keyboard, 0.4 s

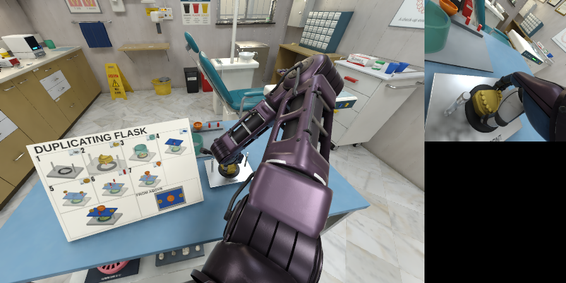R 71 491 407, 0 100 1, 52 0 86, 55, tips 13 6 105, 20 72 106, 5 76 105, -9 36 47, -18 35 43. Base. Head -57 41. Camera 529, 0 66 75, 100 0 0

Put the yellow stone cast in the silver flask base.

> x13 thumb -1 -22 3 index 1 9 0 middle -1 15 2
